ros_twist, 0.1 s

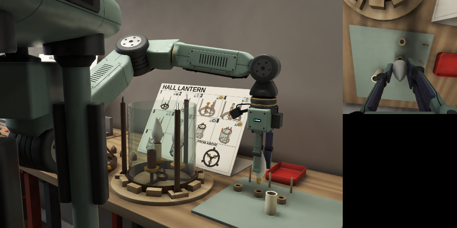R 419 -481 100, 0 0 -100, 90 -44 0, 33. Base. Camera -378 -348 367, 98 12 -18, 12 -99 0

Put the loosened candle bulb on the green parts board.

twist: {linear: {x: -0.001, y: -0.005, z: -0.006}, angular: {x: 0.00, y: 0.00, z: 0.00}}
gripper: {position: 0.028}
cmd_vel: {linear: {x: 0.000, y: 0.000}, angular: {z: 0.00}}
